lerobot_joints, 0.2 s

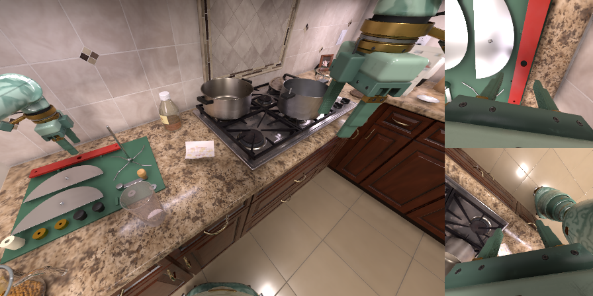R joints 129 50 -93 111 164 -129 20, 397 -226 309, 1 0 -100, -100 0 -1, 70. L joints 93 54 -87 43 124 -108 -37, 544 558 91, 0 -1 -100, 87 50 -1, 63. Torso joints 350. Base. Head 0 45. Camera 143 0 479, 71 0 -71, 0 -100 0
{"right_j1.pos": 128.9, "right_j2.pos": 50.2, "right_j3.pos": -92.5, "right_j4.pos": 110.6, "right_j5.pos": 164.1, "right_j6.pos": -129.3, "right_j7.pos": 20.1, "right_grip.pos": 64, "left_j1.pos": 92.7, "left_j2.pos": 54.1, "left_j3.pos": -87.0, "left_j4.pos": 43.2, "left_j5.pos": 123.6, "left_j6.pos": -107.6, "left_j7.pos": -36.5, "left_grip.pos": 57, "t1.pos": 349.7, "forward.pos": 0.0, "left.pos": 0.0, "turn_left.pos": 0.0, "pan.pos": 0.1, "tilt.pos": 44.9}

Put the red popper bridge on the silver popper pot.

{"right_j1.pos": 128.9, "right_j2.pos": 50.2, "right_j3.pos": -92.5, "right_j4.pos": 110.6, "right_j5.pos": 164.2, "right_j6.pos": -129.3, "right_j7.pos": 20.1, "right_grip.pos": 64, "left_j1.pos": 92.1, "left_j2.pos": 50.0, "left_j3.pos": -86.1, "left_j4.pos": 33.3, "left_j5.pos": 122.0, "left_j6.pos": -106.2, "left_j7.pos": -42.2, "left_grip.pos": 57, "t1.pos": 349.7, "forward.pos": 0.0, "left.pos": 0.1, "turn_left.pos": 0.0, "pan.pos": 0.1, "tilt.pos": 44.9}
